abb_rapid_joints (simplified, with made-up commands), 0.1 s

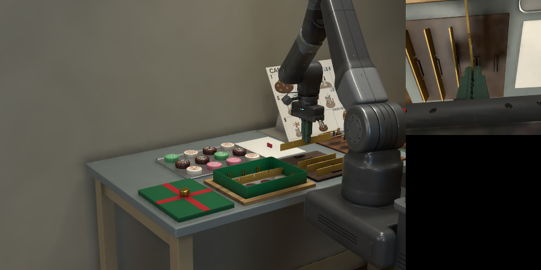R joints 9 48 87 0 45 73, 551 -146 91, 0 0 -100, 99 15 0, 2. Torso joints 536. Base. Camera -1036 982 685, 87 -41 -29, -43 -90 -1
MoveAbsJ [9.2,47.5,86.9,-0.1,45.5,72.5], v10, fine, tool0;
g_MoveTo 1.8;
Set_torso [535.7];
Set_base [0.0,0.0,0.0];

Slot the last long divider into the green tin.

MoveAbsJ [4.6,44.6,92.7,0.0,42.7,74.5], v300, fine, tool0;
g_MoveTo 0.0;
Set_base [-0.2,-0.1,0.0];
